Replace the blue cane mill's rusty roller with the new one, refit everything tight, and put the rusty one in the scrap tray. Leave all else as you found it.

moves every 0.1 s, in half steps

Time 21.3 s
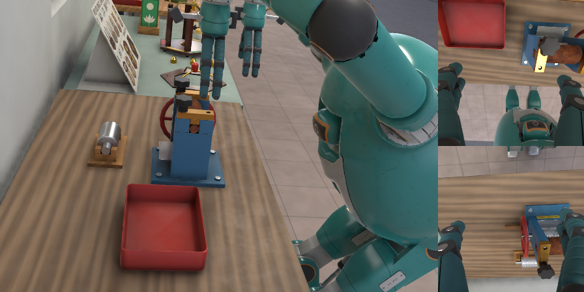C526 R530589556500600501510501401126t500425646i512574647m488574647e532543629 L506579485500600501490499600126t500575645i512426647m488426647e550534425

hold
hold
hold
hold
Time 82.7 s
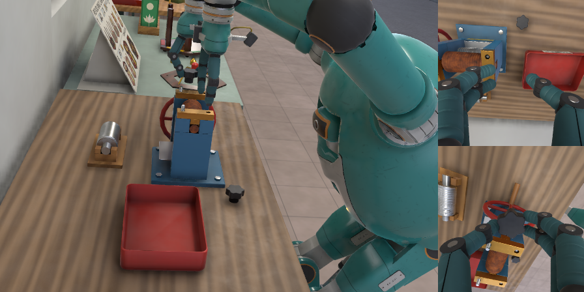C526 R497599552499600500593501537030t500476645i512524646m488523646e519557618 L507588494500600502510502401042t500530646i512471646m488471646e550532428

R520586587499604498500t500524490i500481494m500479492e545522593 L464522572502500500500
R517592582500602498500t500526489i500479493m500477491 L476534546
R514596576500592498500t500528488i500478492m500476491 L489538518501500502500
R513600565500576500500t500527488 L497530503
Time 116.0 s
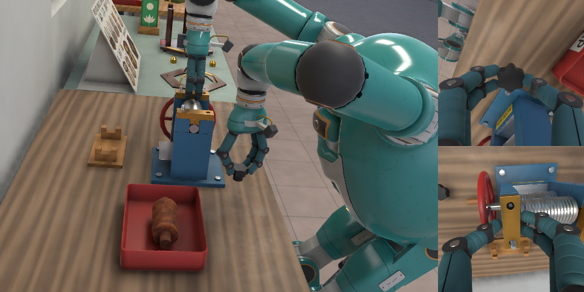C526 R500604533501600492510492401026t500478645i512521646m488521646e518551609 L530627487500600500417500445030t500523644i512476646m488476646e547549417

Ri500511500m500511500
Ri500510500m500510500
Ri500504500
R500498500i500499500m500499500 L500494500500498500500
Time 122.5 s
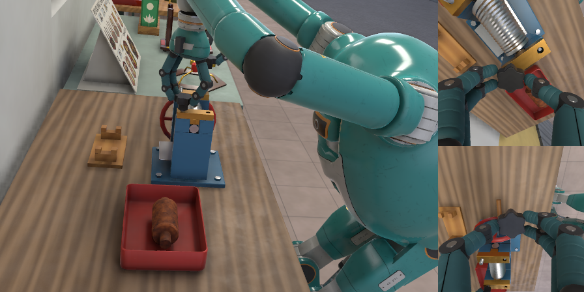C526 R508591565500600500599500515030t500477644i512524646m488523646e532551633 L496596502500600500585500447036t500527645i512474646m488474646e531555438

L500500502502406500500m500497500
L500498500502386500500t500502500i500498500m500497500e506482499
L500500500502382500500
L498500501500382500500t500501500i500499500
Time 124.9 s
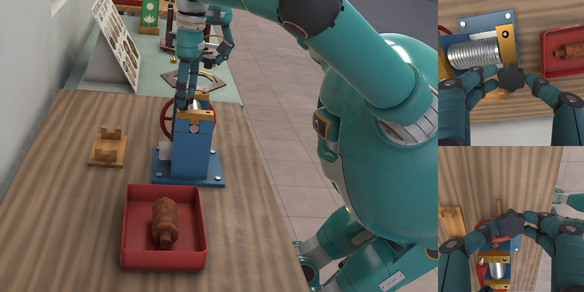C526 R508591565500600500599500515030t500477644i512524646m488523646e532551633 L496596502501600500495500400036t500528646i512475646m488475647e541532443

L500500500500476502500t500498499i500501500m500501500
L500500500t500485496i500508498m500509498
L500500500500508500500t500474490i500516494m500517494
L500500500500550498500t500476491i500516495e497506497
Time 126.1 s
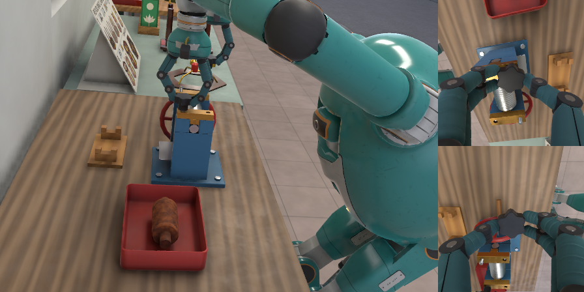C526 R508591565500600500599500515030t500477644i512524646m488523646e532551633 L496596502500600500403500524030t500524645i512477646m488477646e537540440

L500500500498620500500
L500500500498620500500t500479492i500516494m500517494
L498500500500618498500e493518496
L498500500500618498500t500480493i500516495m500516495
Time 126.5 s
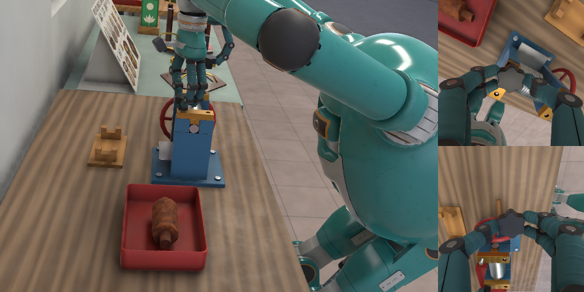C526 R508591565500600500599500515030t500477644i512524646m488523646e532551633 L496596502500600500458500591030t500524645i512477646m488477646e535544439

L498500500500618500500
L498500500500620500500
L498500500500620500500e494514499
L498500500498618500500
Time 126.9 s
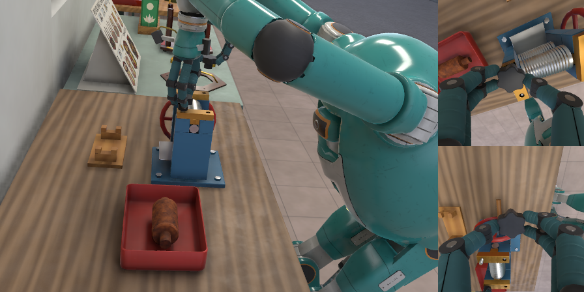C526 R508591565500600500599500515030t500477644i512524646m488523646e532551633 L496596502499600500545500590030t500524645i512477646m488477646e533549438

L498500500498618500500
L498500500500618500500
L498500500500618500500e497512497
L498500501498620500500
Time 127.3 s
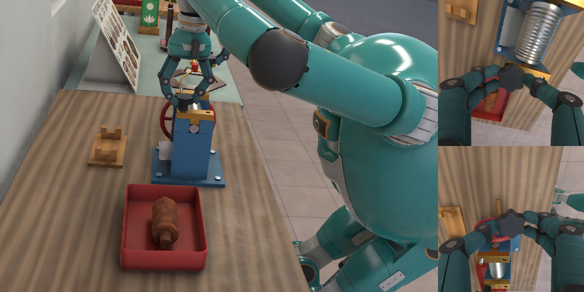C526 R508591565500600500599500515030t500477644i512524646m488523646e532551633 L496596502499600501595500532030t500524645i512477646m488477646e532552438

L498500501498618500500t500485495i500511496m500512496
L498500501500618498500t500495499i500504499m500504499
L500500502500612498500t500501500i500499500m500499500
L500500500500570500500t500502500i500498500m500498500
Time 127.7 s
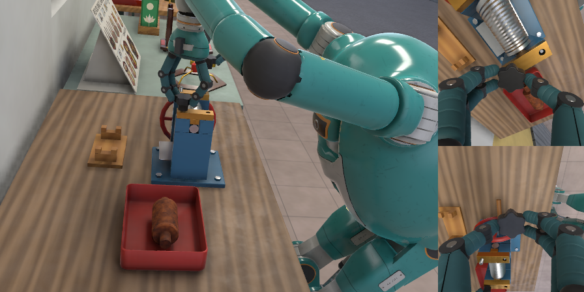C526 R508591565500600500599500515030t500477644i512524646m488523646e532551633 L496596502500600501586500448033t500526646i512476646m488476646e531556438

L500500500500524500500t500503500i500497500m500497500
Lt500503500i500496500m500496500
Lt500504500i500496500m500496500
Lt500502500m500497500
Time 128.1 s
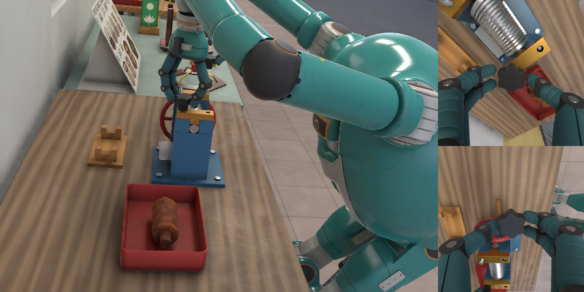C526 R508591565500600500599500515030t500477644i512524646m488523646e532551633 L496596502500600501580500440041t500530646i512472646m488472647e530557438

L500500500500486500500i500498500m500498500e505490497
L500500500500442502500
L500500500500402502500
L500500500500386500500
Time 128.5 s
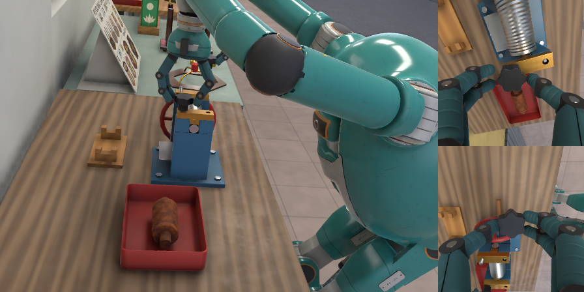C526 R508591565500600500599500515030t500477644i512524646m488523646e532551633 L496597502500600500597500476043t500531646i512470646m488470647e531554438

L500500500502384500500
L500500500502384500500e506482499
L500500500500384500500
L500500500500384502500
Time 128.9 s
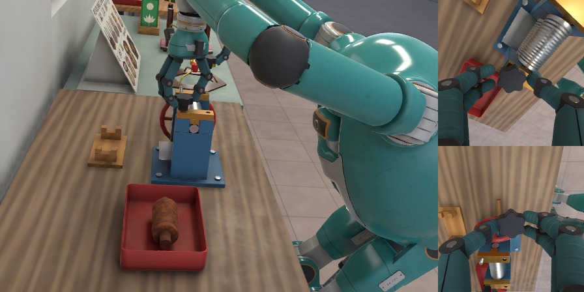C526 R508591565500600500599500515030t500477644i512524646m488523646e532551633 L496597502500600500581500559043t500531646i512470646m488470647e532551438

L500500500500384502500e508480502
L500498500502384500500
L502498500502384500500
L500500502500384500500e507480504
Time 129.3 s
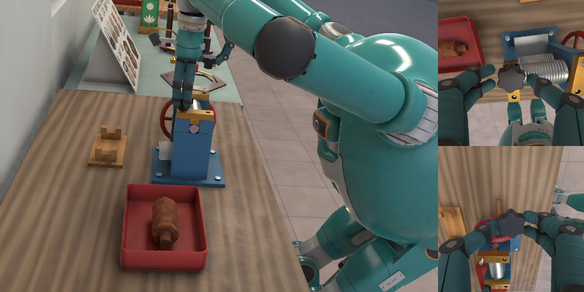C526 R508591565500600500599500515030t500477644i512524646m488523646e532551633 L496596502500600500496500600043t500531646i512470646m488470647e534548438

L500500502500384500500
L500500500500384502500
L500500500500384502500
L500500500500384500500e509478504
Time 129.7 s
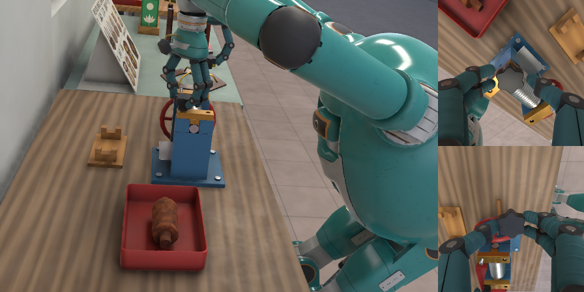C526 R508591565500600500599500515030t500477644i512524646m488523646e532551633 L496597502500600499421500561043t500531646i512470646m488470647e535544439

L500500500502384500500
L500500500502384500500
Rt500528488i500474489 L500500500500384500500
L500500500500384500500e510476509
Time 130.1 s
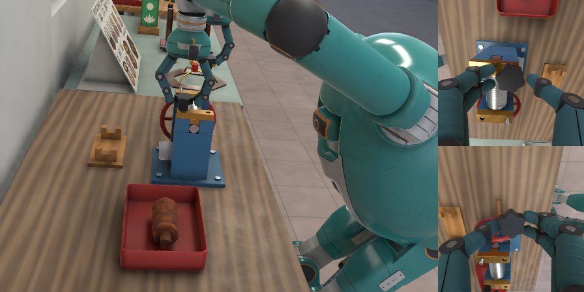C526 R508591565500600500599500515030t500477644i512524646m488523646e532551633 L496597502501600500401500489043t500531646i512470646m488470647e537539440

L500500500500384502500
L500500500500384500500
L500500500500384500500t500495500i500505500m500505500
L500500500500384500500e514474510
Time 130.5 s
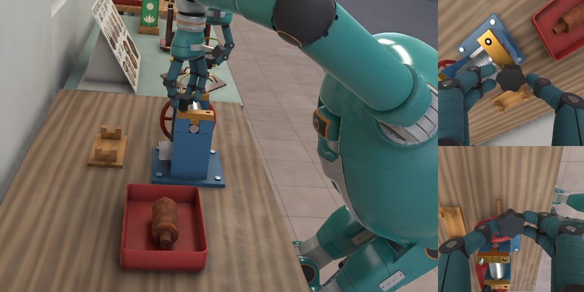C526 R508591565500600500599500515030t500476644i512523645m488523646e532551633 L496597502501600500454500411039t500529646i512472646m488472647e539535442

L500498500501398502500t500495500m500505500
L500498500500442500500t500500499i500505500m500505500
L500500500500482500500t500491498i500505499m500505499
Lt500479493i500514496m500514496
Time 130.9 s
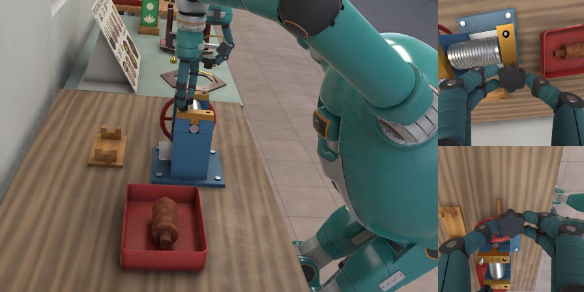C526 R508591565500600500599500515030t500476644i512523645m488523646e532551633 L496597503501600500489500401034t500527645i512476646m488476647e541531443

L500500500500514500500t500469486i500521492m500521492
L500500500500558500500t500471487
L500500502500598500500t500473489i500521493
L501500502500614500500t500475490i500519493m500519493
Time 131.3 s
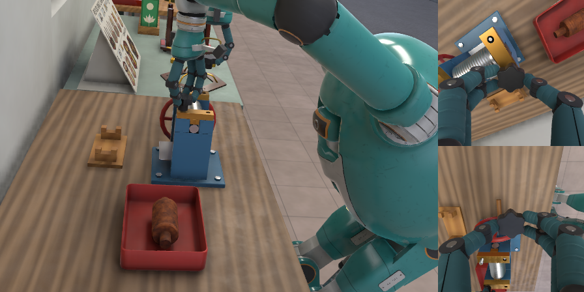C526 R508591565500600500599500515030t500476644i512523645m488523646e532551633 L496597502500600500452500412030t500524645i512477646m488477646e540534442

L502500500498616500500t500476491i500519494m500518494e489520495
L500500500498616500500t500477491i500518494
L500500500499618498500
L500500500500616498500t500478492i500517495m500517495e491518496
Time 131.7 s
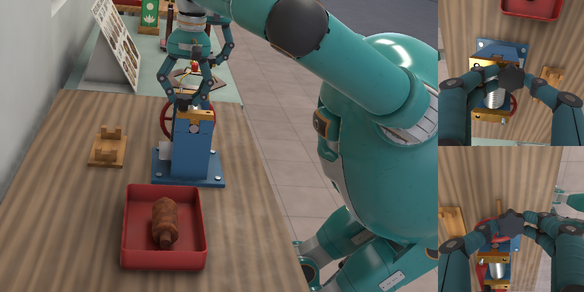C526 R508591565500600500599500515030t500476644i512523645m488523646e532551633 L496597503501600500400501492030t500524645i512477646m488477646e537539440

L500500500500616500500
L500500500500616500500
L500500500500616500500t500479492
L498500500500616500500t500480493i500517495m500516495e495516495
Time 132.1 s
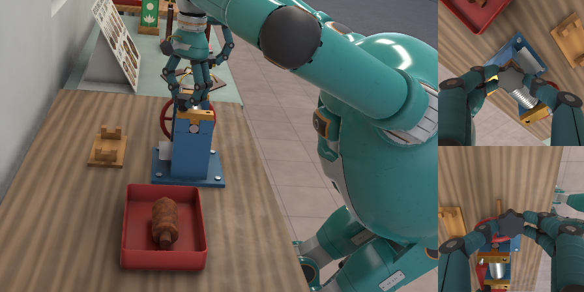C526 R508591565500600500599500515030t500476644i512523645m488523646e532551633 L496597503500600500423500563030t500524645i512476646m488477646e535543439

L498500500500616500500
L498500500498616500500t500481493i500516495
L498500500500616500500
L498500500500616500500e495514497
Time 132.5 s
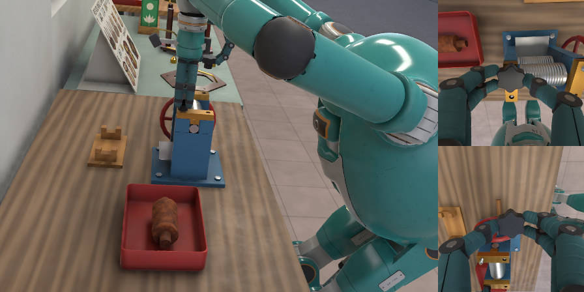C526 R508591565500600500599500515030t500476644i512523645m488523646e532551633 L496597502500600500499500600031t500524645i512476646m488477646e534548439

L498500500500616500500
L498500500500616500500m500515495
L498500500500616500500
L496500501500616500500e496512501
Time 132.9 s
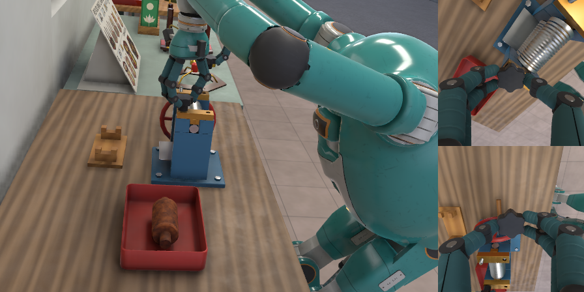C526 R508591565500600500599500515030t500476644i512523645m488523646e532550633 L496597502500600500576500565031t500524645i512476646m488477646e532552438

L498500501500616500500
L498500501500616500500
L498500501498616500500t500487496i500510497m500510497
L498500501498616500500t500497499i500502499m500502499e495510503
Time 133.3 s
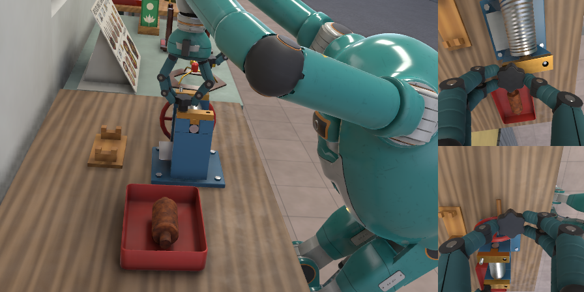C526 R508591565500600500599500515030t500476644i512523645m488523646e532551633 L496597502500600500599500483031t500524645i512476646m488477646e531555438

L498500501500602500500t500501500i500499500m500499500
L500500502500560500500t500502500i500498500m500497500
L500500502500504500500t500502500i500496500m500496500
L500500500500444500500t500504500i500495500m500495500
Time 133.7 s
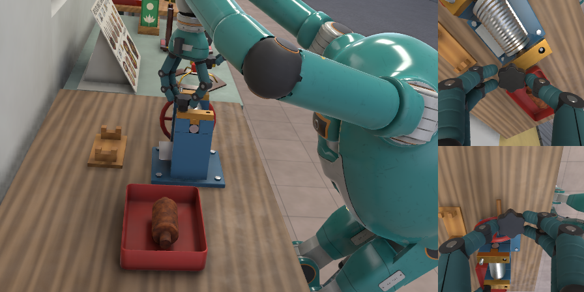C526 R508591565500600500599500515030t500476644i512523645m488523646e532551633 L496597502500600501582501443037t500528645i512474646m488474646e531556438

L500500500500402500500t500504500
L500500500500384500500e506482499
L500500500502382500500t500501500
L500500500502382500500m500499500
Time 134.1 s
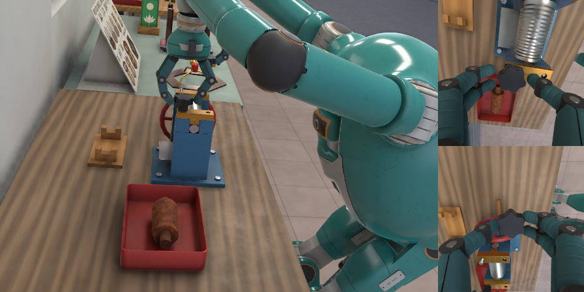C526 R508591565500600500599500515030t500476644i512523645m488523646e532551633 L496597502500600501595500530044t500531645i512470646m488471646e532553438

L500500500500382502500
L500500500500382502500e508478502
L502500500500382500500
L502500500502382500500
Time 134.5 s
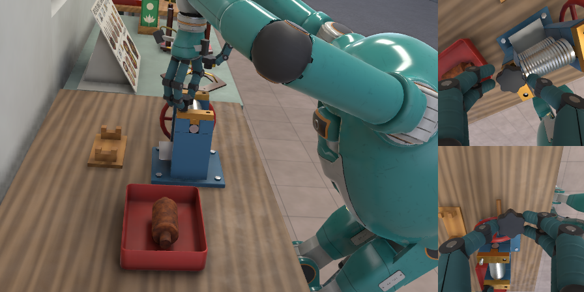C526 R508591565500600500599500515030t500476644i512523645m488523646e532551633 L496597502500600500536500593044t500531645i512470646m488470646e533549438

L500500500502382500500
L500500500500382500500e507480504
L500500500500382502500
L500498502500382502500
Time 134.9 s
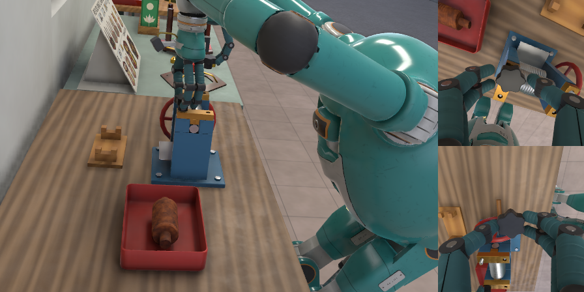C526 R508591565500600500599500515030t500476644i512523645m488523646e532551633 L496597502499600499450500587044t500531645i512470646m488470646e535545439

L500500500500382500500e509478506
L500500500502382500500
L500498500501384502500
L500500500500382500500
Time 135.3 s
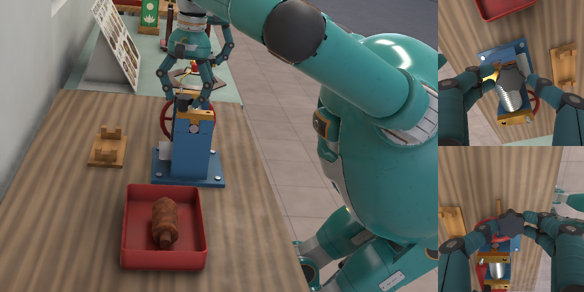C526 R508591565500600500599500515030t500476644i512523645m488523646e532551633 L496597502500600500404500527044t500531645i512470646m488470646e536541440

L500502500500382500500e508478508
L500500500500382500500
L500498500500382500500
L500500500500382500500
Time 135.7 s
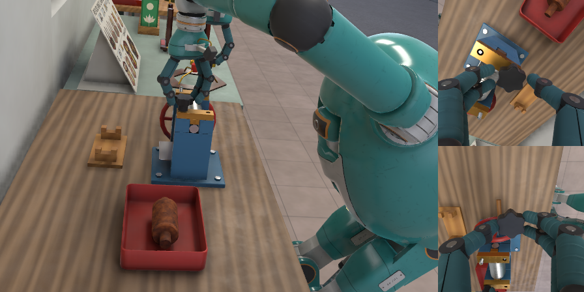C526 R508591565500600500599500515030t500476644i512523645m488523646e532551633 L496597502501600500426500433044t500531645i512470646m488470646e538537441

L500500500500384502500t500495500i500505500m500505500e512474509
L500500500500382502500
L500498502501396502500t500495500i500505500m500505500
L500500500502442500500t500495500i500505500m500505500
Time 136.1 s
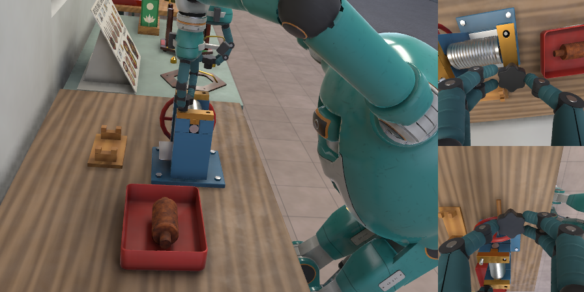C526 R508591565500600500599500515030t500476644i512523645m488523646e532551633 L496597503500600500495500400035t500527646i512475646m488475646e541532443

Lt500495499i500503500m500503500
L500500500500498500500t500485495i500510497m500510497
Lt500476490i500517494m500518494
Lt500476490i500518494
L500500502500516500500t500476490i500518494m500518494
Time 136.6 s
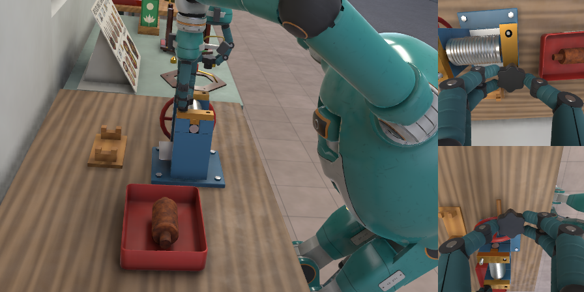C526 R508591565500600500599500515030t500476644i512523645m488523646e532551633 L496597502500600500498500400030t500524645i512477646m488477646e541532443

L501498502500560500500
L502498500500598500500t500477491e491516494
L502500500498616500500
L502500500498618500500
